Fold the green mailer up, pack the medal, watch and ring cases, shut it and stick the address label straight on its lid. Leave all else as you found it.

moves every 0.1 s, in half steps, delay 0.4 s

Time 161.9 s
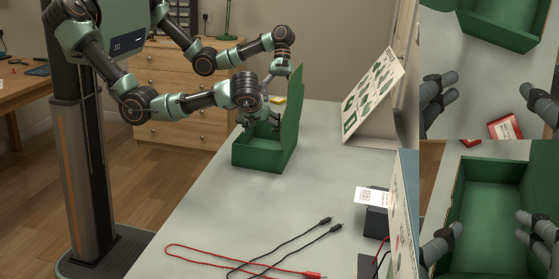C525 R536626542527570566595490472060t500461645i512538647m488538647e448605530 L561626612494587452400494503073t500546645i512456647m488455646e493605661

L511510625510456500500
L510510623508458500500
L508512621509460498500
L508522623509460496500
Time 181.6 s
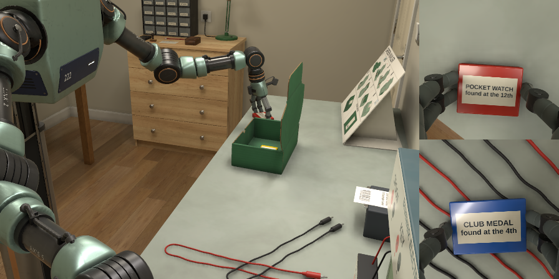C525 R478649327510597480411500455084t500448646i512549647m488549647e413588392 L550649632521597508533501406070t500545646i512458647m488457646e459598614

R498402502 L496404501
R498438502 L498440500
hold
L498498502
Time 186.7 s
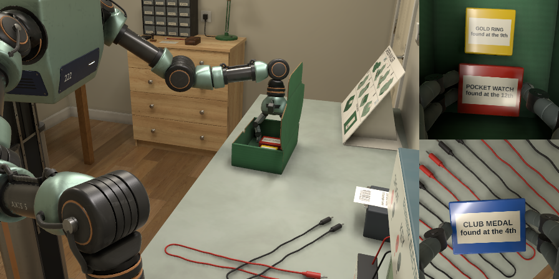C525 R478623326510597480411500455084t500448646i512549647m488549647e410580387 L550650570496597478407504536070t500545646i512458647m488458646e473596584

Lt500493500i500506500m500506500
Lt500497500i500502500m500502500
Lt500501500i500499500m500499500
Lt500502500i500498500m500498500
Lt500503500i500497500m500497500
Lt500504500i500496500m500496500
hold
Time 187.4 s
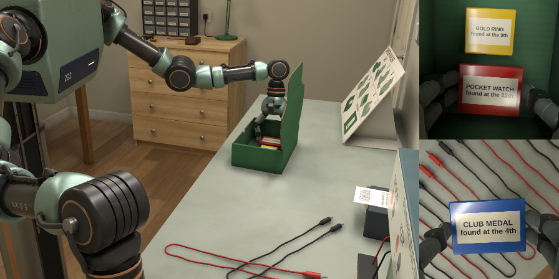C525 R478624326510597480411500455084t500448646i512549647m488549647e410580387 L551650570495597478407504536072t500546645i512457647m488457646e473596584

Lt500503500
L497496503t500503500
L497480503
L498458502t500499500i500499500m500499500
L500432502
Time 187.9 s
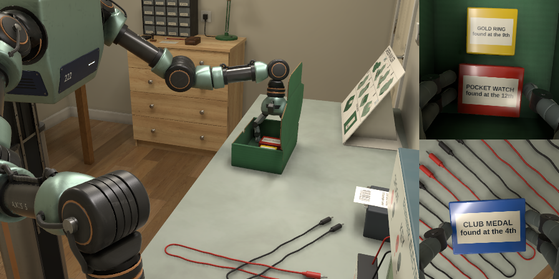C525 R478623326510597480411500455084t500448646i512549647m488549647e410580387 L551650570496597478407504536080t500550645i512453647m488453646e473597584

L497416503
L491410504500498498500
L486414507499498496500
L489448506
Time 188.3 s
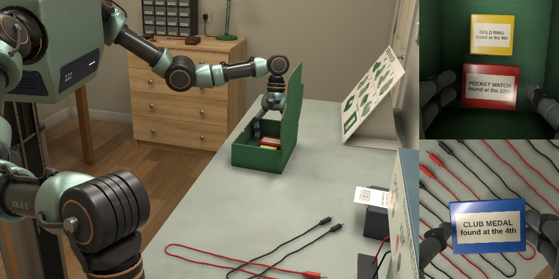C525 R478623327510597480411500455084t500448646i512549647m488549647e410580387 L550642570496597478407504536081t500550645i512452647m488452646e474596584

hold
L498498502
hold
hold
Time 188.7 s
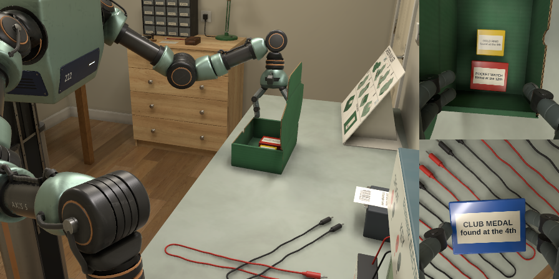C525 R478623326510597480411500455084t500448646i512549647m488549647e410580387 L549625571498597478406506535081t500550645i512452647m488452646e474595586

B499506499
B499516497
B498527495
B497537494
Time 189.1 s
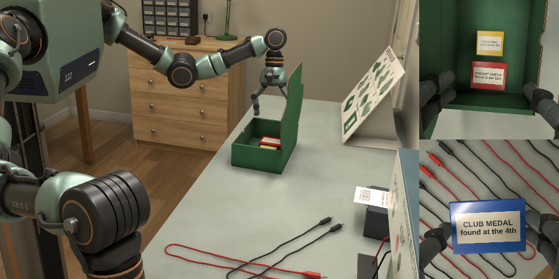C525 R478624326510597480411500455084t500448646i512549647m488549647e410580387 L549625571498597478407506535081t500550645i512452647m488452646e474594586

B496547493
B495555491
B495559489
B494564489
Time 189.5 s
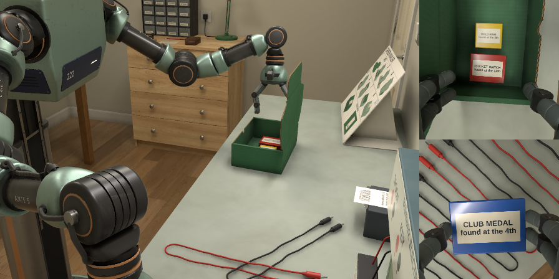C525 R477624335510597480410500456084t500448646i512549647m488549647e409580397 L550625579498597478407506536081t500550645i512452647m488452646e476594596

B495565489
B495565489
B495564489
B495560490
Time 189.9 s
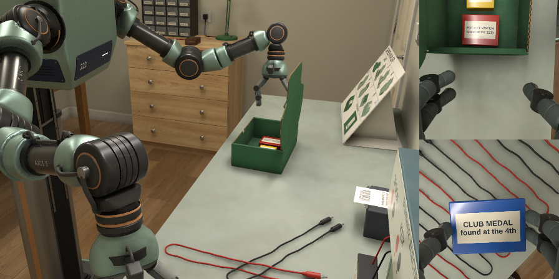C525 R473623359510597480409500458084t500448646i512549647m488549647e407580422 L554625600497597478408506539081t500550645i512452647m488452646e480594619

B495554491
B496546492
B496538493
B497528495
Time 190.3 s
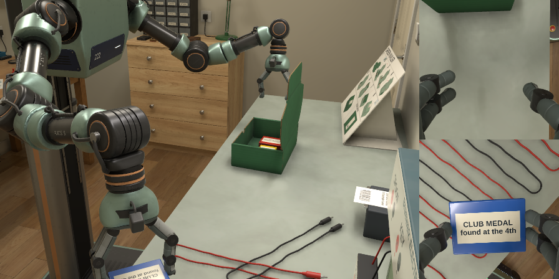C525 R470623384509597479408500461084t500448646i512549647m488549647e407580449 L559625622496597478409506542081t500550645i512452647m488452646e486594643

B499516497
hold
hold
hold
